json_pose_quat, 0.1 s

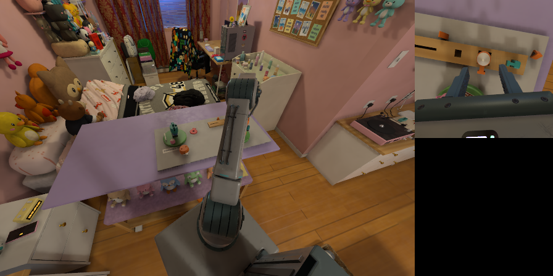R 499 -521 107, 29 -2 -96, -6 -100 0, 51. Camera -12 103 680, 55 -40 -73, -59 -81 0
{"arm": {"position": [0.499, -0.521, 0.107], "rotation": [0.004, 0.989, -0.030, 0.146], "gripper": 0.051}}

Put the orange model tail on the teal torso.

{"arm": {"position": [0.502, -0.522, 0.096], "rotation": [0.005, 0.989, -0.030, 0.146]}}
